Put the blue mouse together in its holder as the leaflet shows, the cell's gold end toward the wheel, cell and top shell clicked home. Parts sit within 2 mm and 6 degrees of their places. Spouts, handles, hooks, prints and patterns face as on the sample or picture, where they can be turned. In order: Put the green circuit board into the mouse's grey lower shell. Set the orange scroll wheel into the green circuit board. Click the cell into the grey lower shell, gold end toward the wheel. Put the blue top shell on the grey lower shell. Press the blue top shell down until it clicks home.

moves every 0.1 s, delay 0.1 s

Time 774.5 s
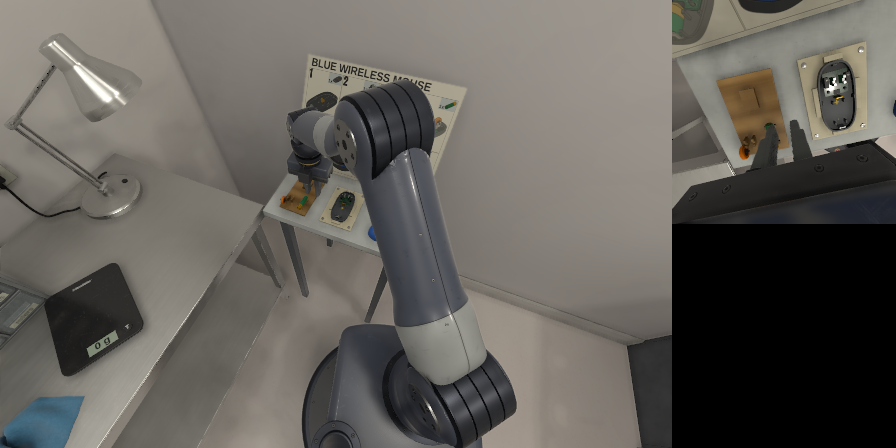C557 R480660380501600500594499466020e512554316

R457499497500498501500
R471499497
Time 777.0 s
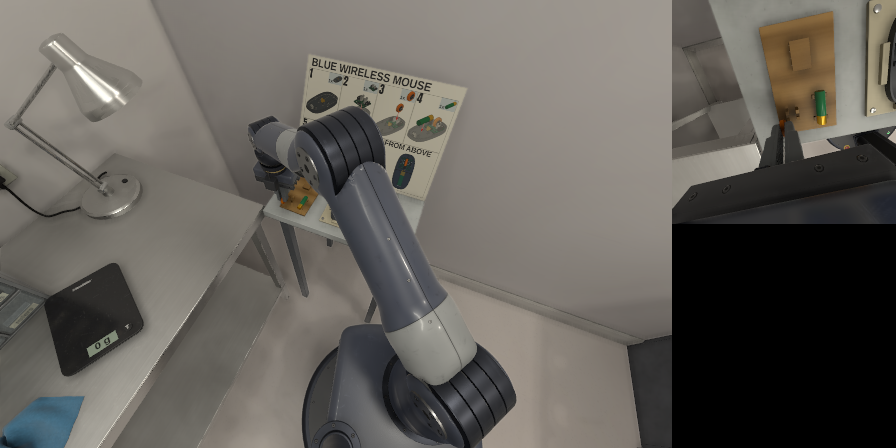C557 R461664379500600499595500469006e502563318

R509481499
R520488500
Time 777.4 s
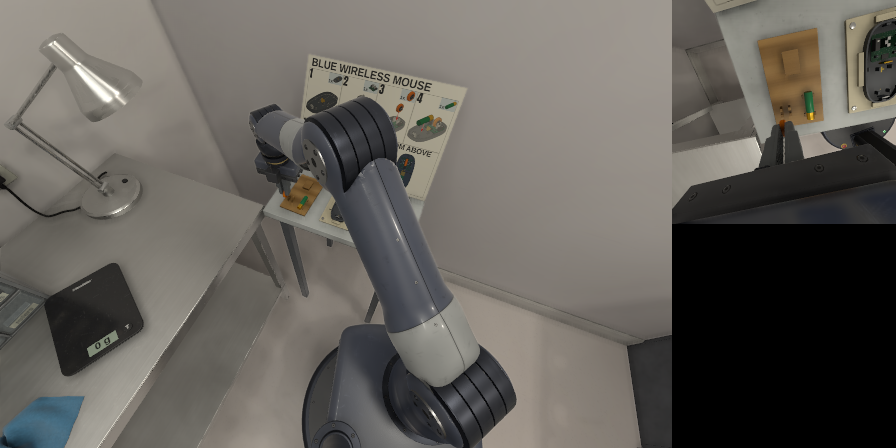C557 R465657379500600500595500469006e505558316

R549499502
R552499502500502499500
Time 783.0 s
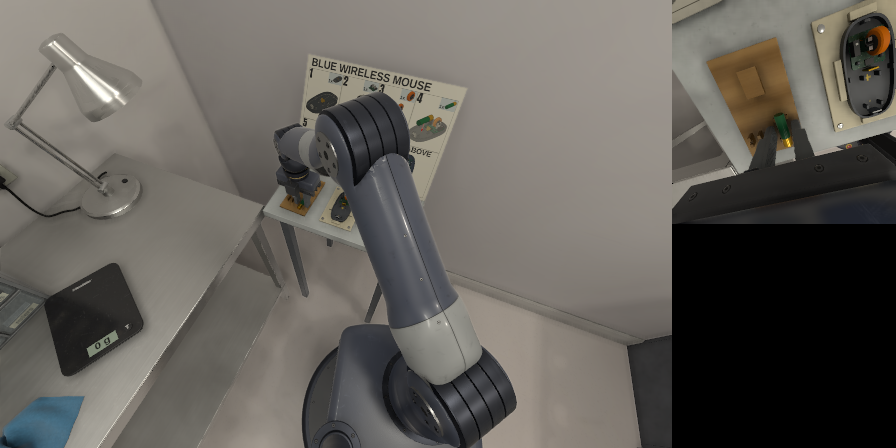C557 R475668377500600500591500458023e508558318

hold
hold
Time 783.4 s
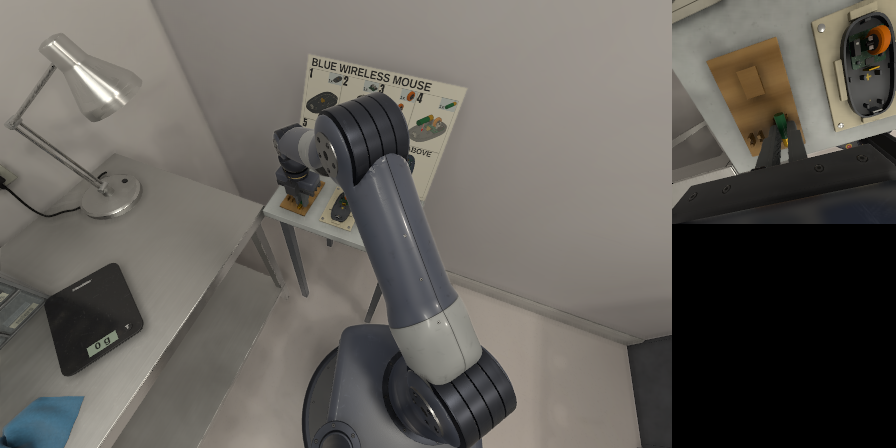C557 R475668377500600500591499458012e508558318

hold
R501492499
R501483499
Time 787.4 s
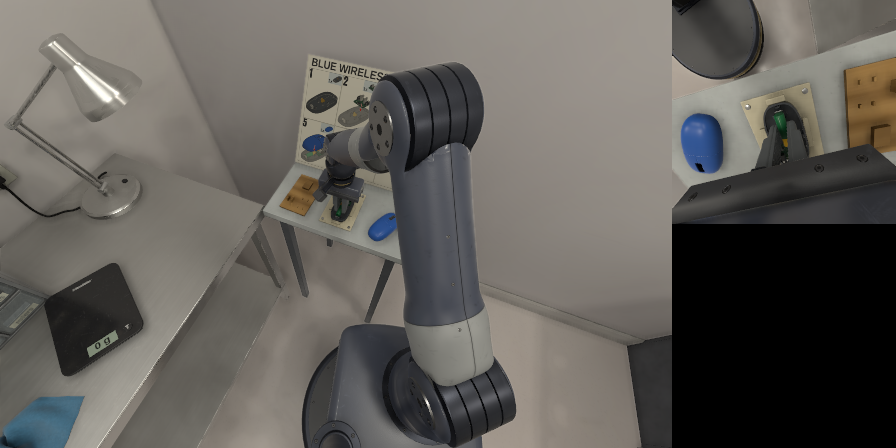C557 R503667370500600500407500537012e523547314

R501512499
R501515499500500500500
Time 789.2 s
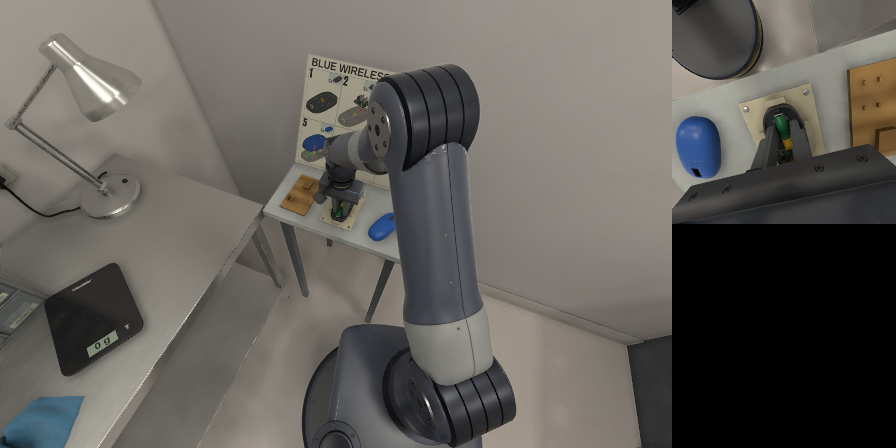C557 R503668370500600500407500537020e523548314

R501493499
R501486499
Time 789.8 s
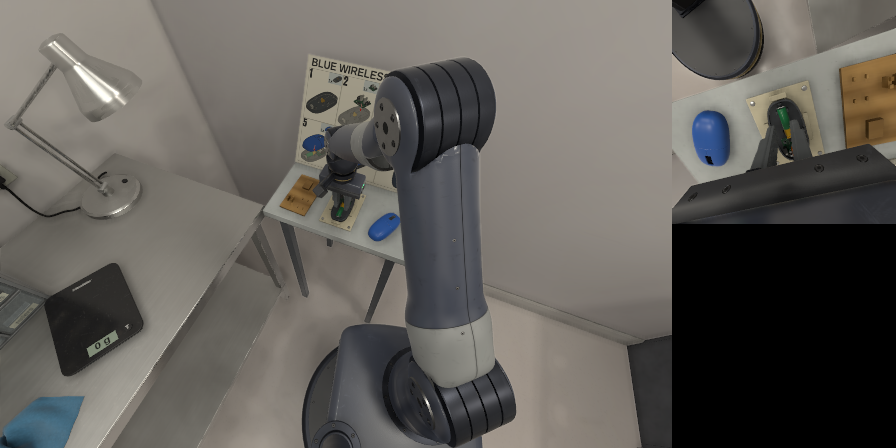C557 R505660369500600500408500540025e526543309

R537499486500515500539
R543500483500517500500
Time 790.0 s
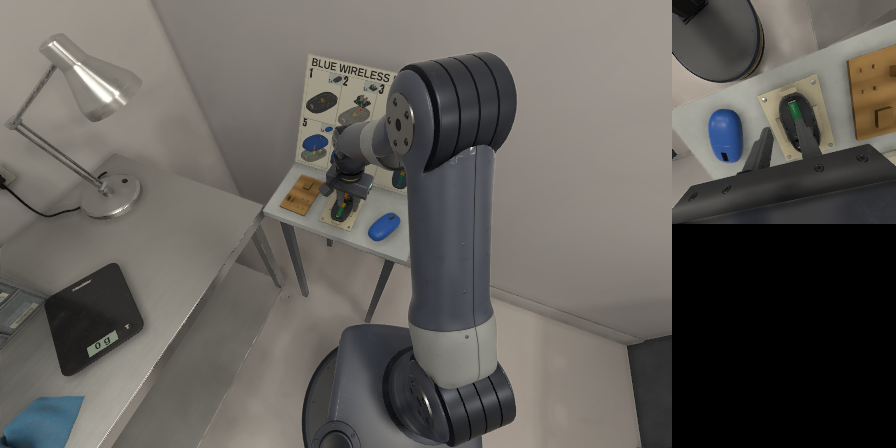C557 R510660367500600500411500546039e528542308

R546500482500518500500
R543500483500517500500
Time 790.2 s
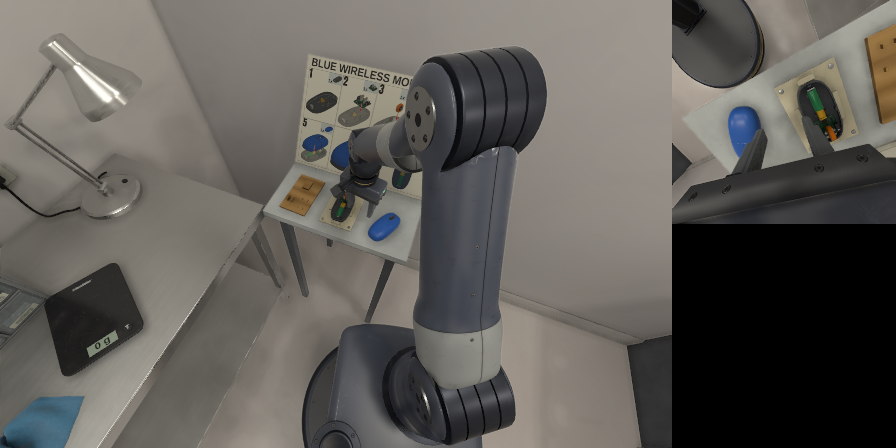C557 R522660363500600500420500560061e535538305

R533501487500513500500
R523503491500509500500
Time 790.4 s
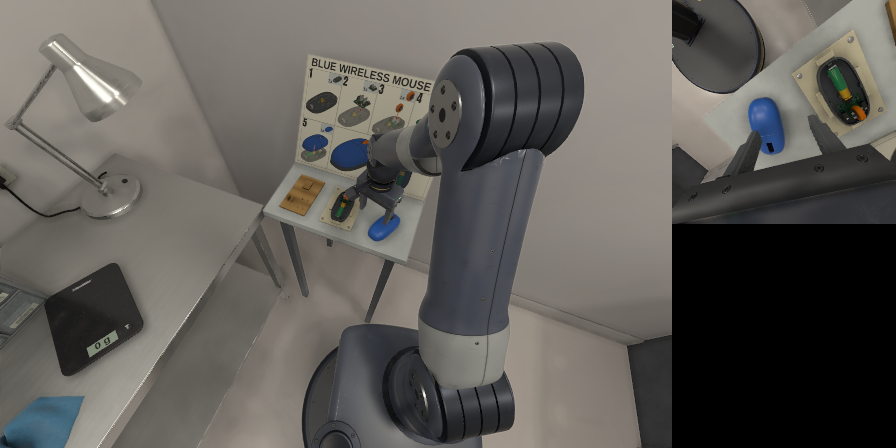C557 R529660360500600500426500567069e537538304

R511503495
R504502498500501499500
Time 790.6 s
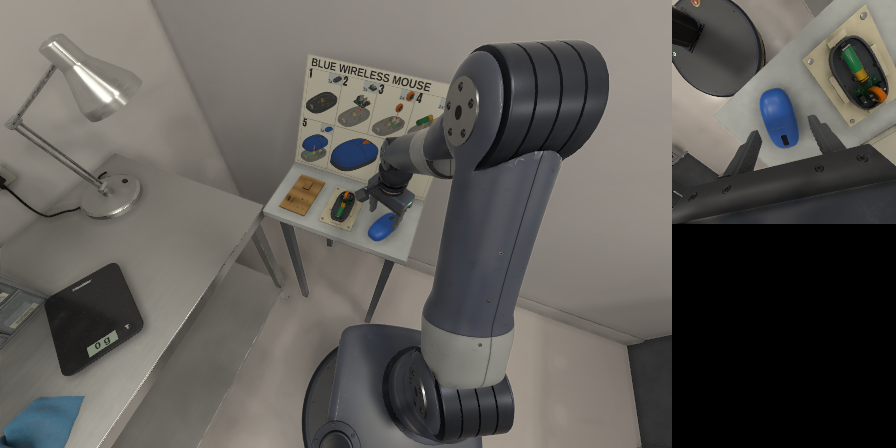C557 R534660358500600500431500572069e539537303

R501501499
hold
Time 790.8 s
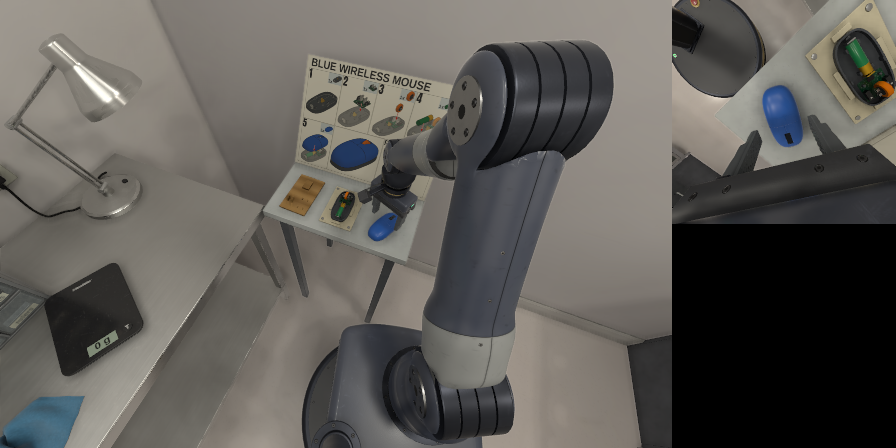C557 R535661358500600500432500573069e539537304

hold
hold
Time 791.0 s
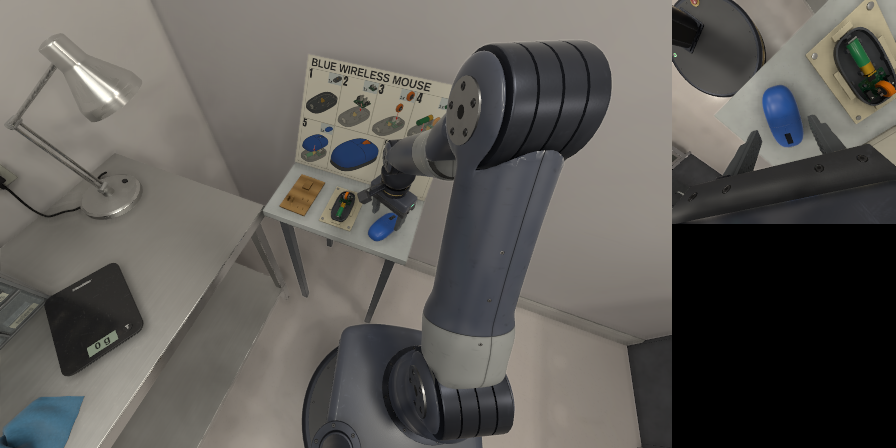C557 R535661358500600500432500573069e539537304

hold
hold
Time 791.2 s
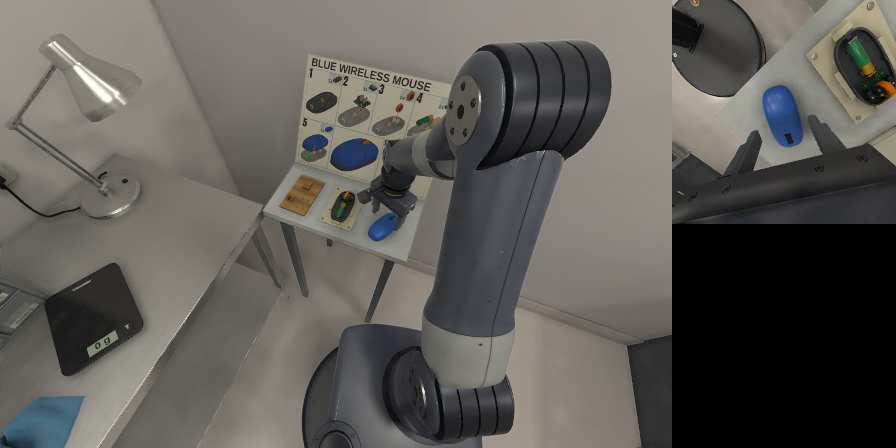C557 R535661358500600500432500573069e539537304

hold
hold
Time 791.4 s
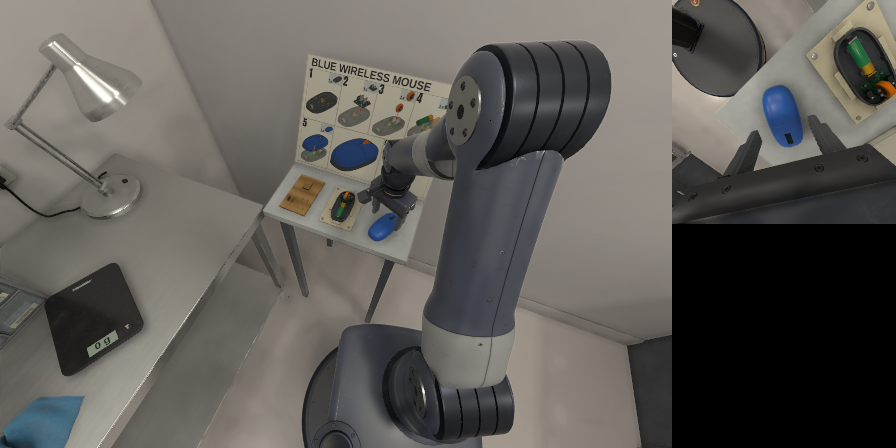C557 R535661358500600500432500573069e539537304

hold
hold
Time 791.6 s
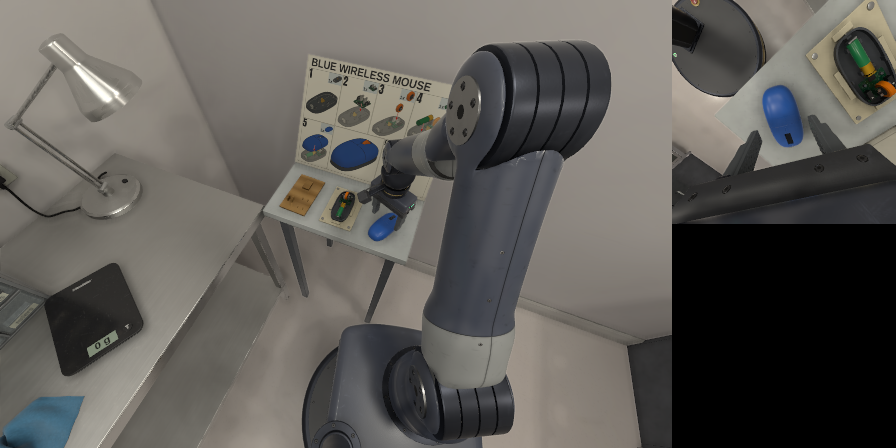C557 R535661358500600500432500573069e539537304

hold
hold
hold
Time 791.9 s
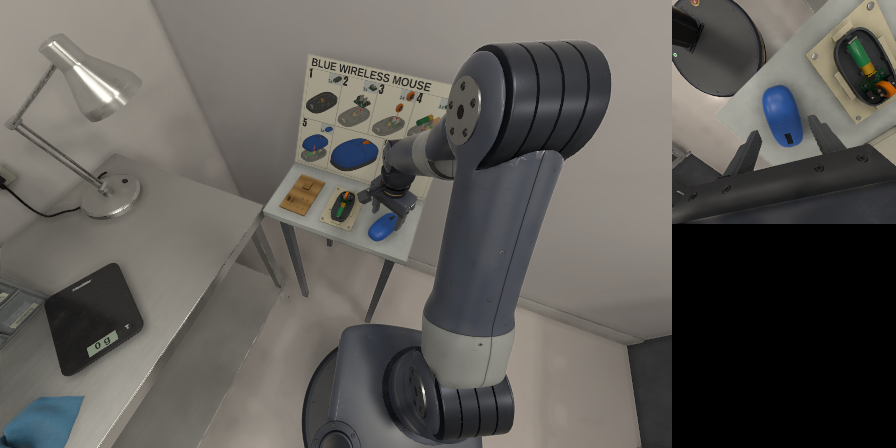C557 R535661358500600500432500573069e539537304

hold
hold
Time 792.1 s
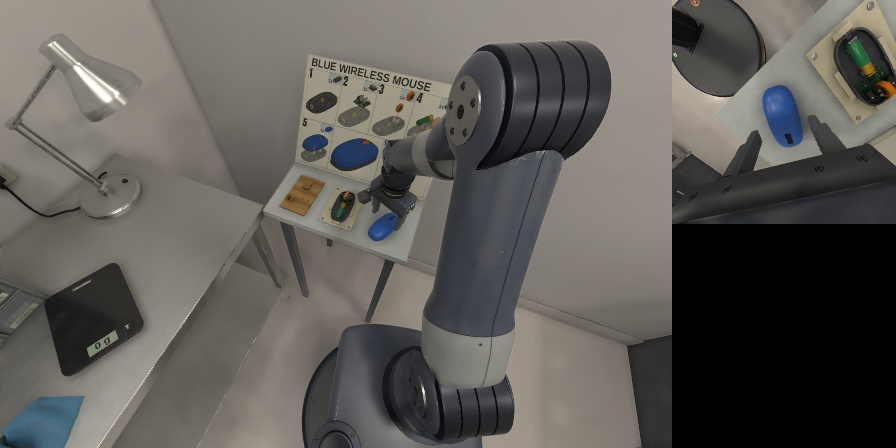C557 R535661358500600500432500573069e539537304

hold
hold
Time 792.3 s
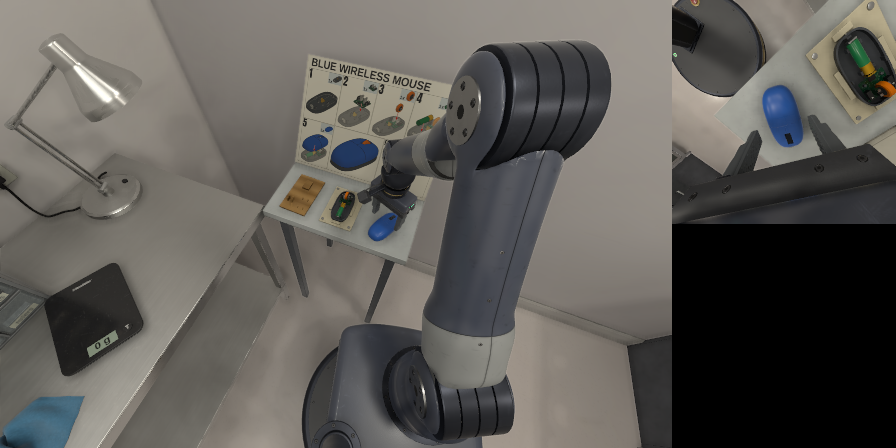C557 R535661358500600500432500573069e539537304

hold
hold
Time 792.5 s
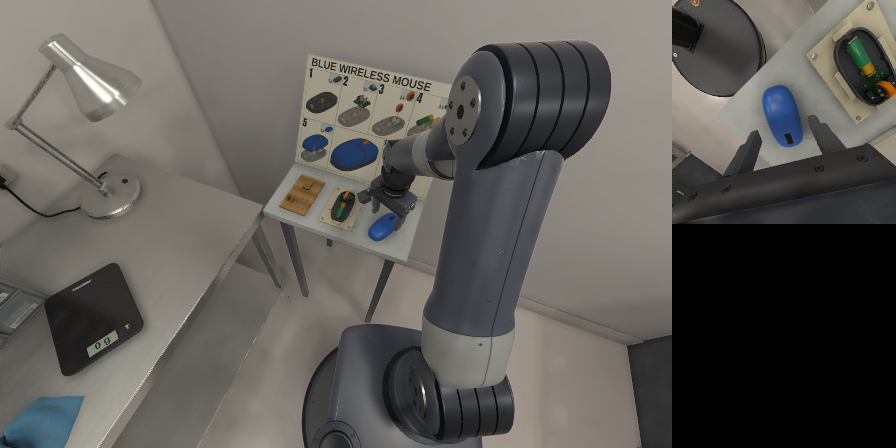C557 R535661358500600500432500573069e539537304

hold
R501503499
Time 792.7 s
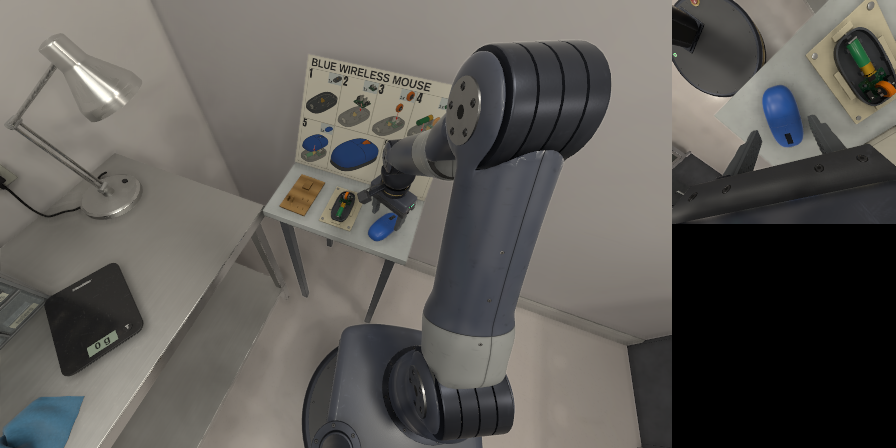C557 R535661358500600500432500573069e539537304

R501507499
R501511499
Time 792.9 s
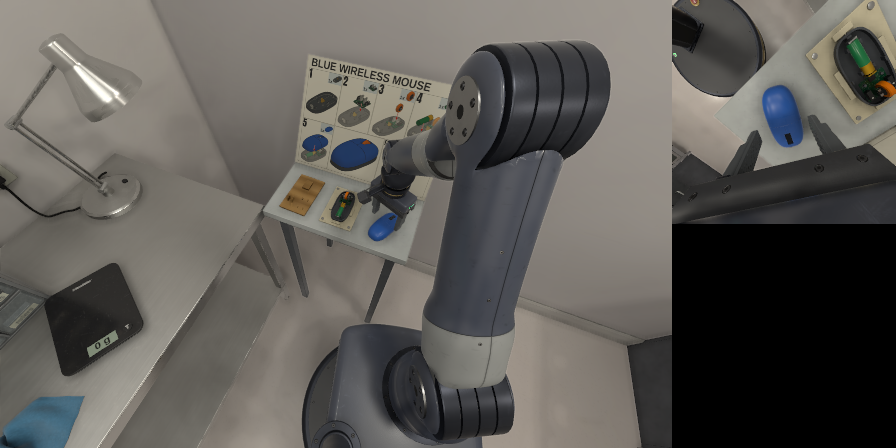C557 R535662358500600500432500573069e539537304

R500513500
R500515500
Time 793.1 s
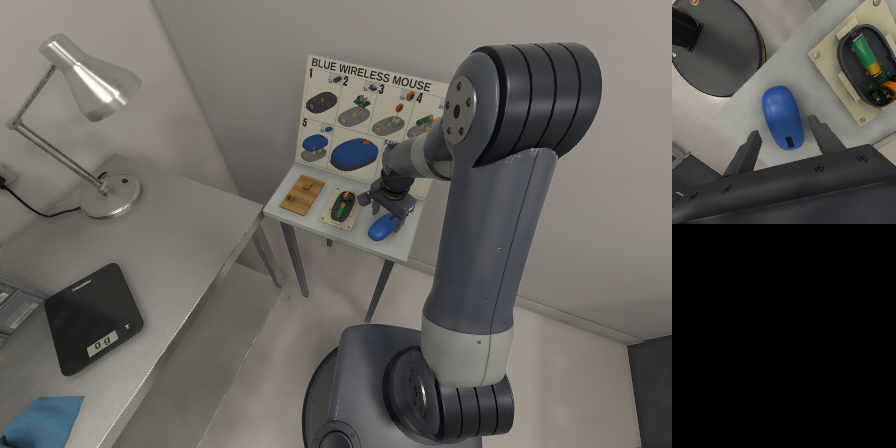C557 R535664358500600500432500573069e539538306

R500514500
R501511499
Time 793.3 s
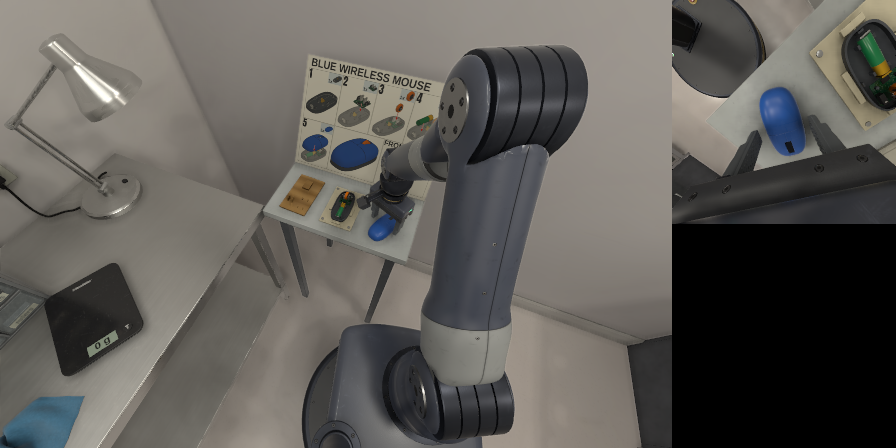C557 R535667358500600500432500573069e539540308

R501506499
R501502499
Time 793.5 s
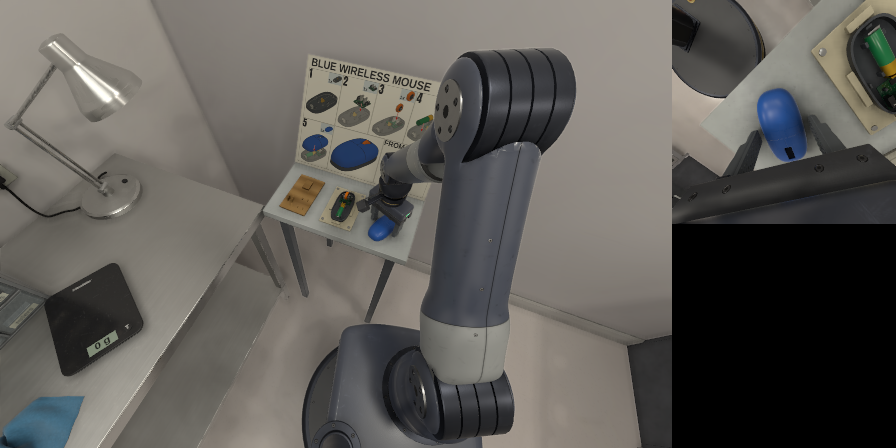C557 R535670358500600500432501573069e539541310

hold
R500500499500500501483
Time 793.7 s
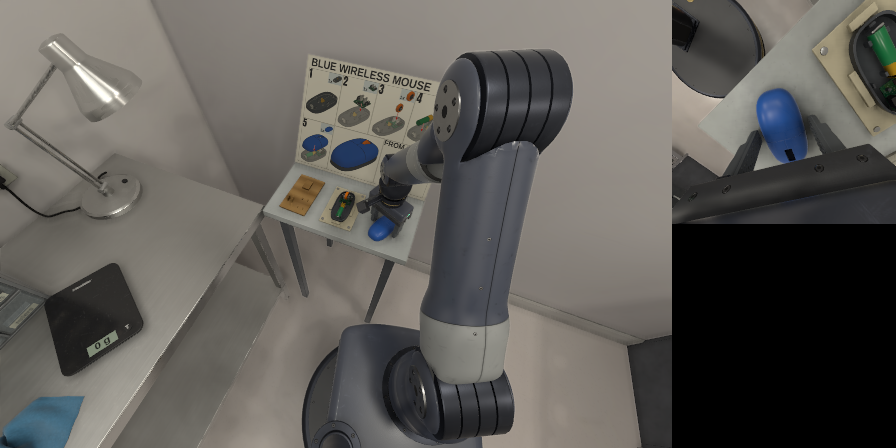C557 R535671358500600500432500573069e539542310

hold
hold
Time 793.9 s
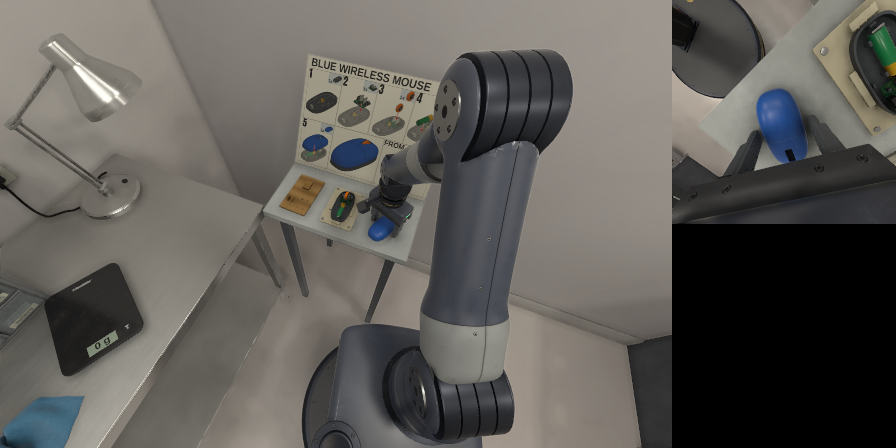C557 R535671358500600500432500573063e539542310

hold
R501499499500500500496
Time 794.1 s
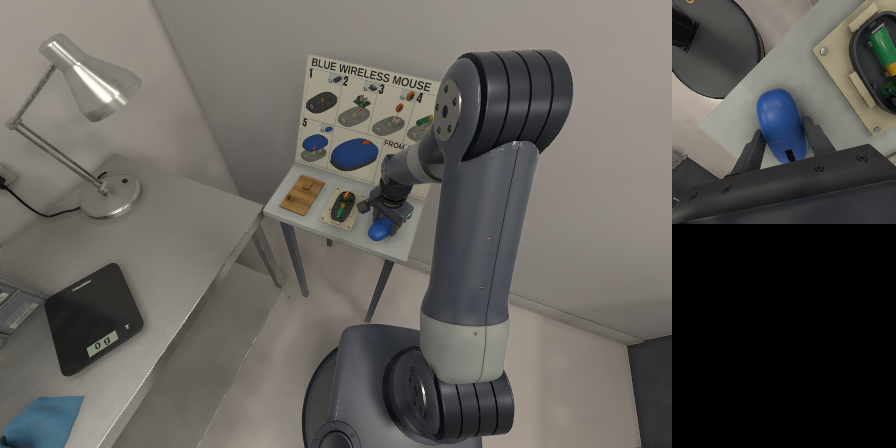C557 R535671358500600500432500573053e539542310

hold
hold
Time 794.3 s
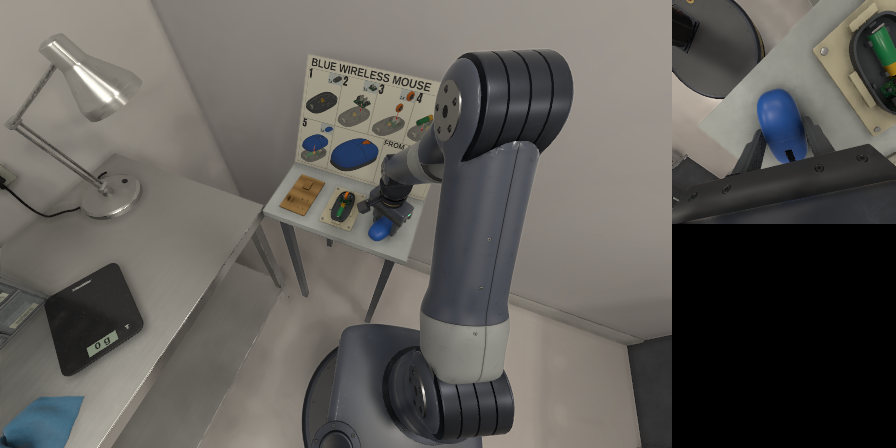C557 R535671358500600500432500573053e539542310

hold
R500494500
R500487500
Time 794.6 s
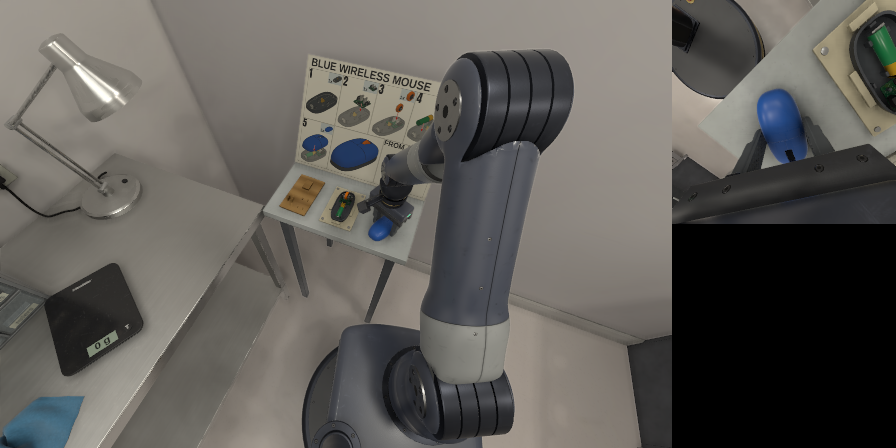C557 R535671358500600500432500573053e539542310

R500478500
R498472501500499500500
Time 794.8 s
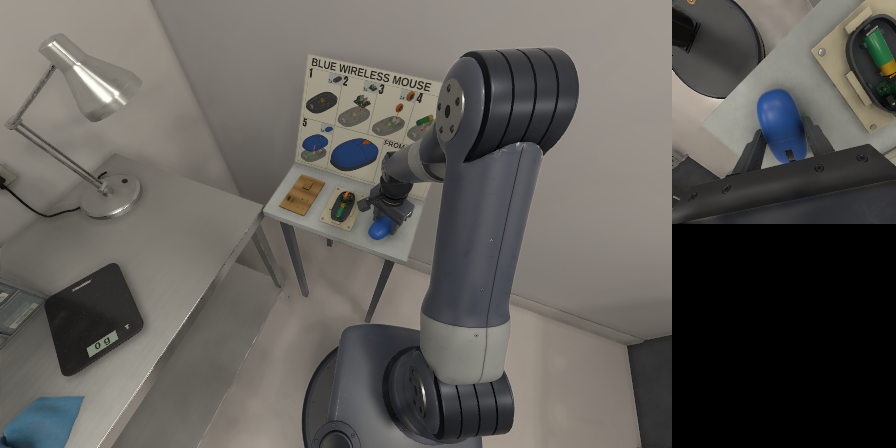C557 R535667358500600500432500573053e539539307

R489478505500495500500
R479488511500491500500
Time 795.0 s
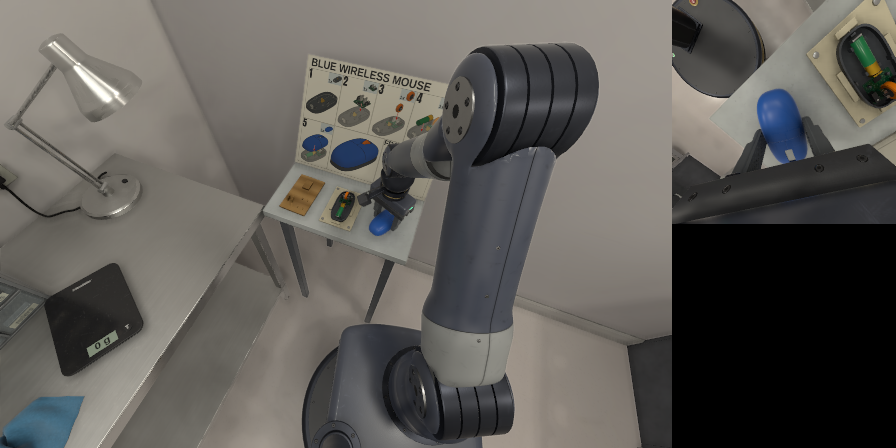C557 R534662358500600500431500573053e539538305

R468496518500486500500
R460499523500482500500
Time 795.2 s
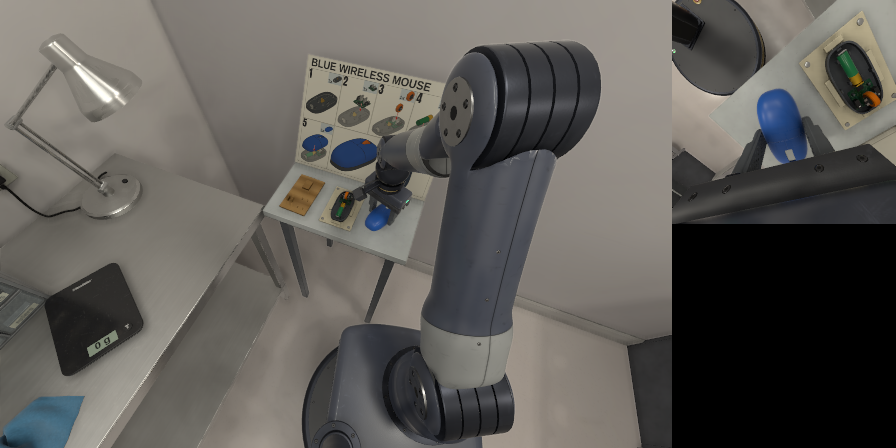C557 R528659362500600500425500566053e535539306

R457500524500481500500
R459500523500482500500
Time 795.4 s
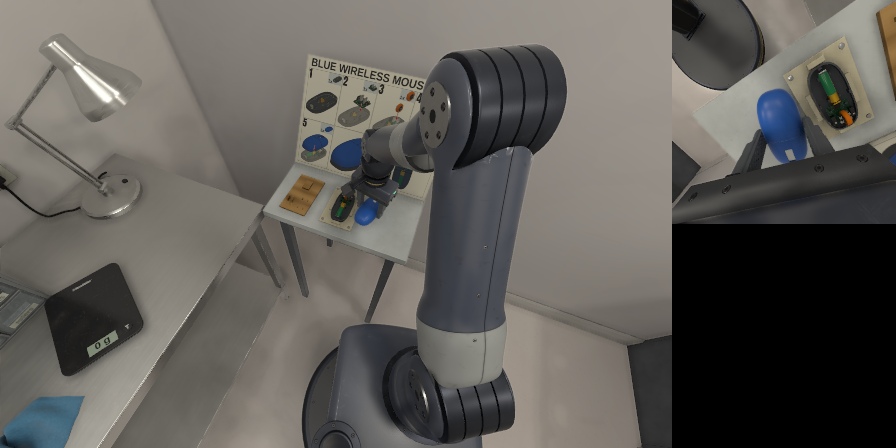C557 R521659366500600500418500557053e533540307

R466500519501485500500
R476501514501490501500
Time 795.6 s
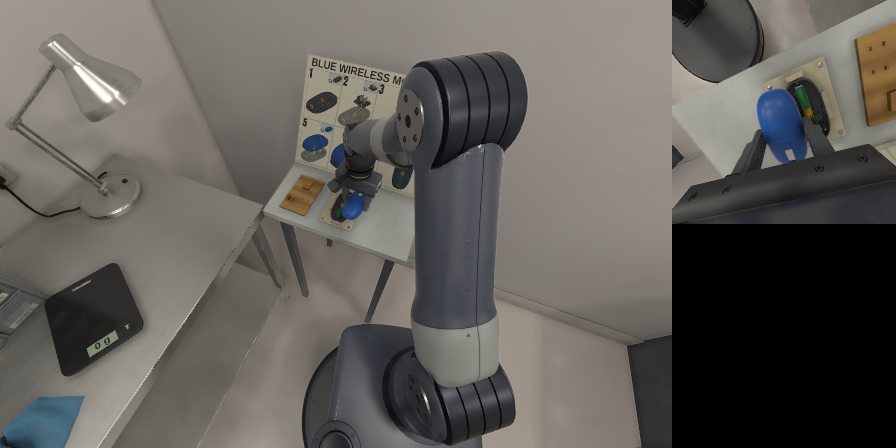C557 R512659371501600499411501545053e529543311

R489501506500495501500
R497501501
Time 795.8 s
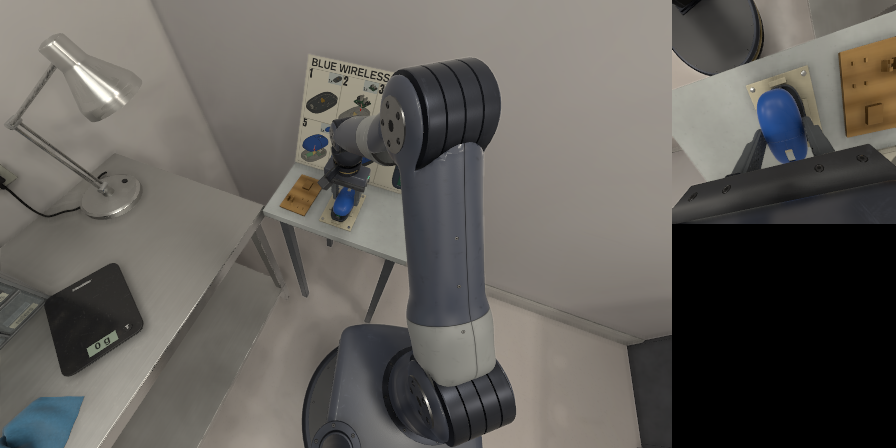C557 R506660374500600500407500538053e526546313

R500500500
hold
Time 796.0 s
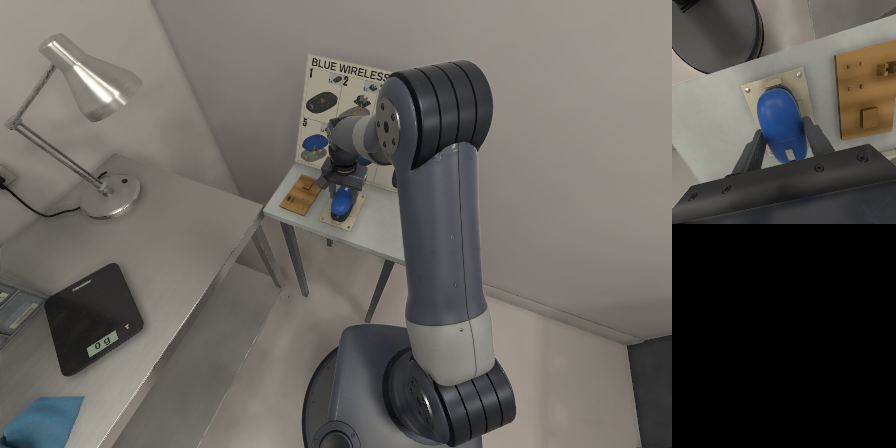C557 R505660374500600499407500536053e525546313

hold
hold
R501501499
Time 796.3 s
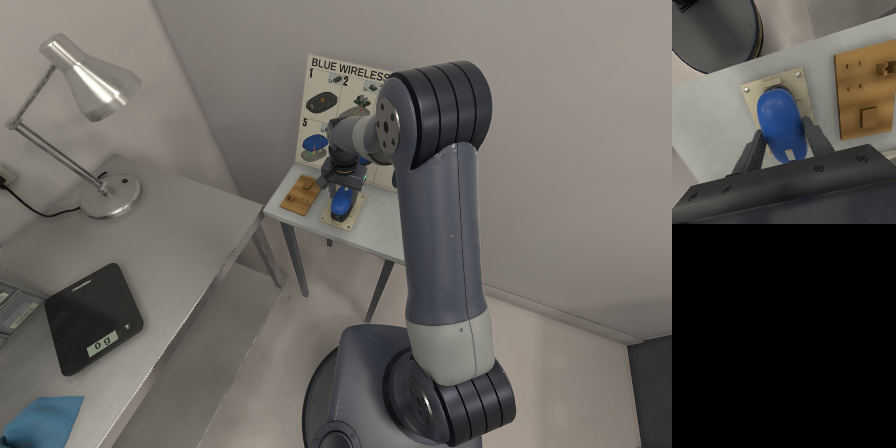C557 R505660375500600500407500536053e525547313

R501504499
R501507498
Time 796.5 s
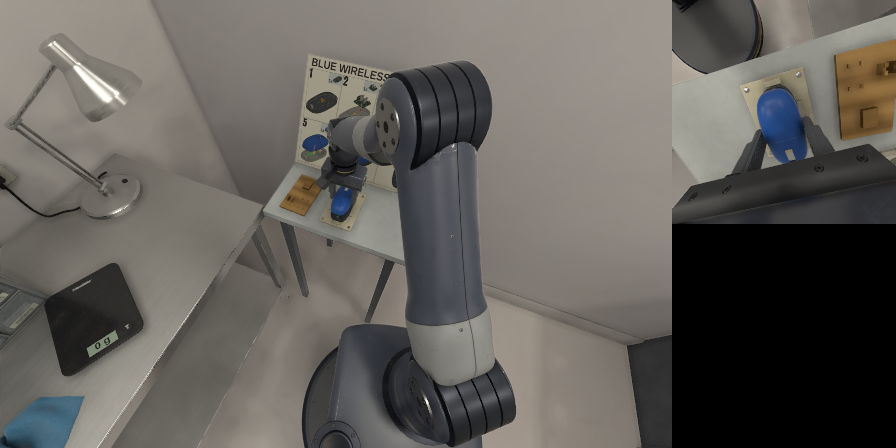C557 R505661375500600500407500536053e525547313

R501508498
R501508499
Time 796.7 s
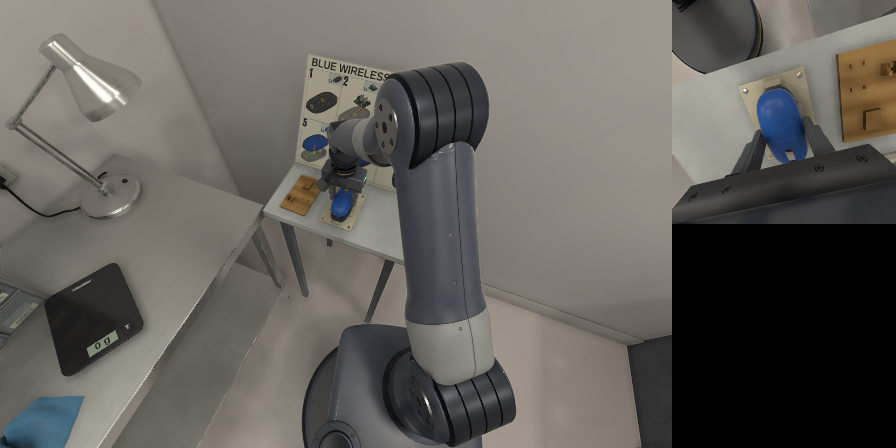C557 R505663374500600500407500537053e525547314

R501508499
R501507499
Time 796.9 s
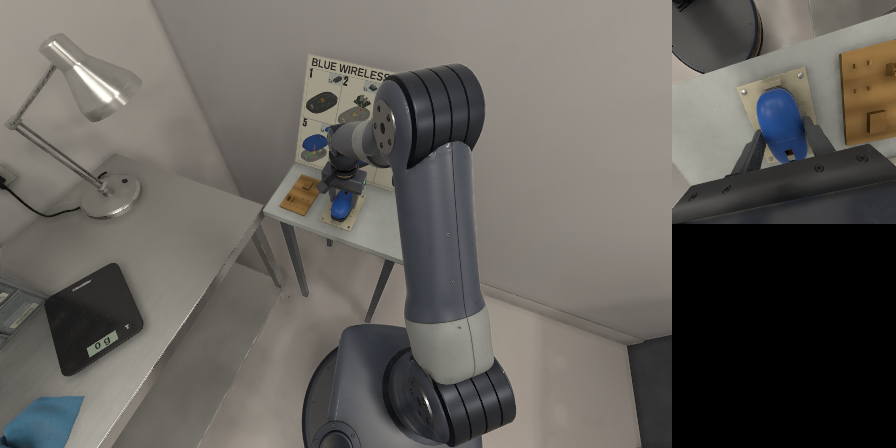C557 R505665374500600500407500537054e525548315

R501506499
R501504499
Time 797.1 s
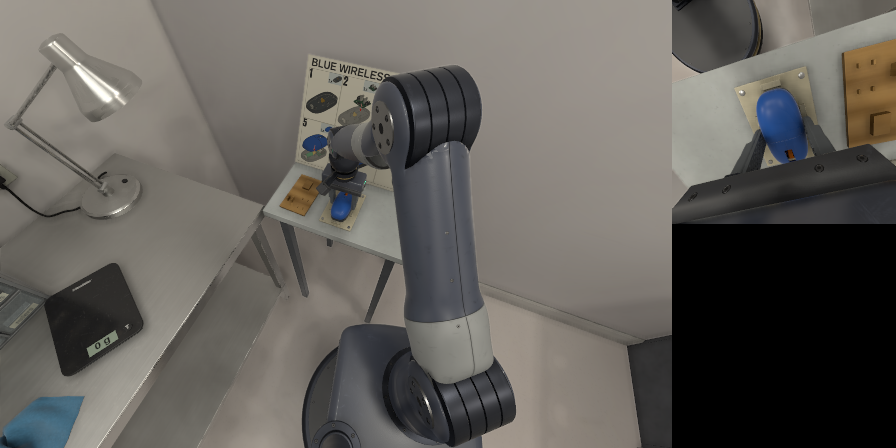C557 R505666374500600500407500537054e524549316

hold
hold
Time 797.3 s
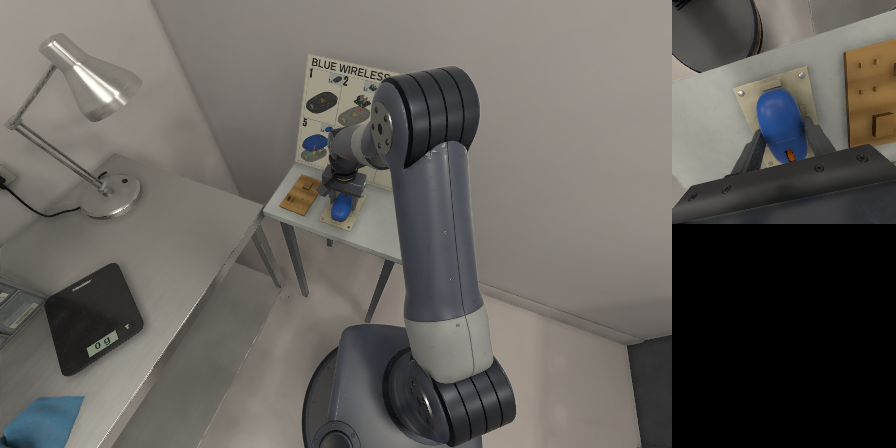C557 R505667375500600500407500537054e524549316

R501501499500500500510
R501501499500500500509
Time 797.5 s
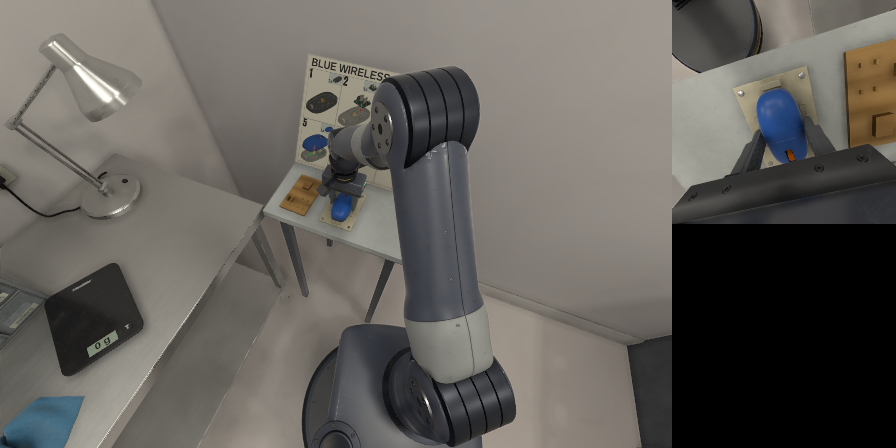C557 R505667374500600500407500537058e524549316

hold
hold
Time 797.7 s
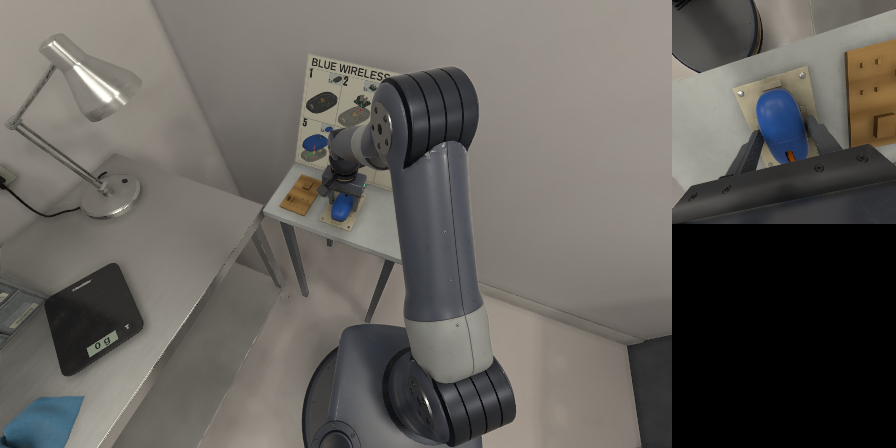C557 R505668374500600500407500537063e524550316

hold
hold
R501491501
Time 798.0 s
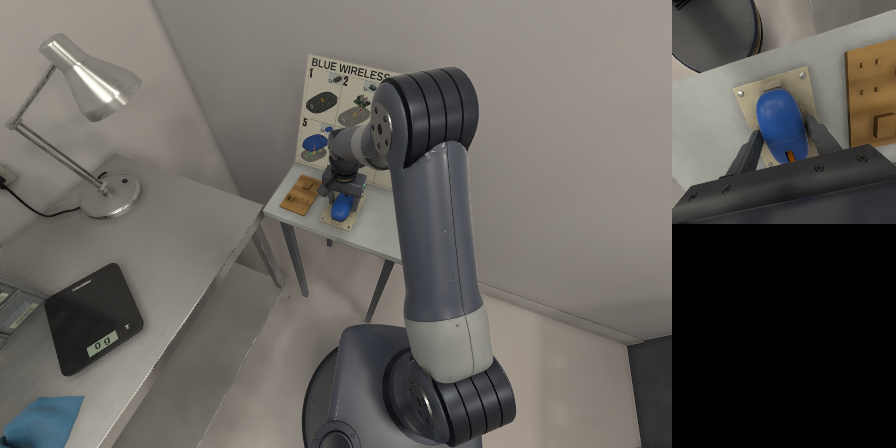C557 R505668374500600500407500537063e524550317

R502483503500500500462
R503481504
